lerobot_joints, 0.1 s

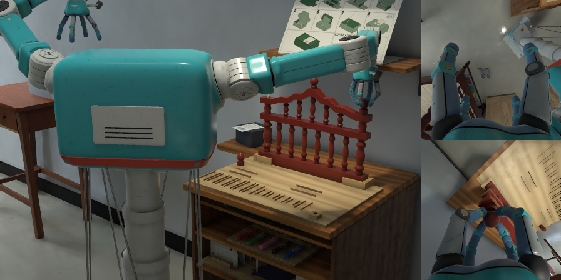R joints 42 100 -42 73 101 -92 -72, 363 -672 306, -2 -1 -100, 50 87 -2, 25, tips 0 -18 123, 19 0 122, 0 20 123, -19 0 123. L joints 104 70 -65 87 -67 114 -44, 439 312 505, 0 0 -100, 0 -100 0, 126, tips 0 73 123, 73 0 123, 0 -73 123, -73 0 123. Torso joints 500. Base. Camera -1501 -368 746, 95 11 -30, 11 -99 -1
{"right_j1.pos": 41.7, "right_j2.pos": 100.4, "right_j3.pos": -41.9, "right_j4.pos": 73.4, "right_j5.pos": 101.4, "right_j6.pos": -92.4, "right_j7.pos": -72.1, "right_grip.pos": 20, "right_thumb_x.pos": 0.0, "right_thumb_y.pos": -18.5, "right_thumb_z.pos": 123.2, "right_index_x.pos": 19.2, "right_index_y.pos": 0.0, "right_index_z.pos": 122.4, "right_middle_x.pos": 0.0, "right_middle_y.pos": 19.8, "right_middle_z.pos": 122.7, "right_ring_x.pos": -19.2, "right_ring_y.pos": 0.0, "right_ring_z.pos": 122.8, "left_j1.pos": 104.3, "left_j2.pos": 70.4, "left_j3.pos": -64.8, "left_j4.pos": 87.5, "left_j5.pos": -67.0, "left_j6.pos": 114.5, "left_j7.pos": -43.5, "left_grip.pos": 100, "left_thumb_x.pos": 0.0, "left_thumb_y.pos": 72.7, "left_thumb_z.pos": 123.1, "left_index_x.pos": 72.8, "left_index_y.pos": 0.0, "left_index_z.pos": 123.1, "left_middle_x.pos": 0.0, "left_middle_y.pos": -72.8, "left_middle_z.pos": 123.1, "left_ring_x.pos": -72.8, "left_ring_y.pos": 0.0, "left_ring_z.pos": 123.1, "t1.pos": 499.8, "forward.pos": 0.0, "left.pos": 0.0, "turn_left.pos": 0.0}

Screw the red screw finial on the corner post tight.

{"right_j1.pos": 41.7, "right_j2.pos": 100.4, "right_j3.pos": -41.8, "right_j4.pos": 73.4, "right_j5.pos": 101.6, "right_j6.pos": -92.4, "right_j7.pos": -46.5, "right_grip.pos": 8, "right_thumb_x.pos": 0.0, "right_thumb_y.pos": -3.8, "right_thumb_z.pos": 115.5, "right_index_x.pos": 1.5, "right_index_y.pos": 0.0, "right_index_z.pos": 113.2, "right_middle_x.pos": 0.0, "right_middle_y.pos": 0.0, "right_middle_z.pos": 112.3, "right_ring_x.pos": 0.5, "right_ring_y.pos": 0.0, "right_ring_z.pos": 112.4, "left_j1.pos": 104.3, "left_j2.pos": 70.5, "left_j3.pos": -64.8, "left_j4.pos": 87.5, "left_j5.pos": -67.0, "left_j6.pos": 114.5, "left_j7.pos": -43.5, "left_grip.pos": 100, "left_thumb_x.pos": 0.0, "left_thumb_y.pos": 72.7, "left_thumb_z.pos": 123.1, "left_index_x.pos": 72.8, "left_index_y.pos": 0.0, "left_index_z.pos": 123.1, "left_middle_x.pos": 0.0, "left_middle_y.pos": -72.8, "left_middle_z.pos": 123.1, "left_ring_x.pos": -72.8, "left_ring_y.pos": 0.0, "left_ring_z.pos": 123.1, "t1.pos": 499.9, "forward.pos": 0.0, "left.pos": -0.1, "turn_left.pos": 0.0}
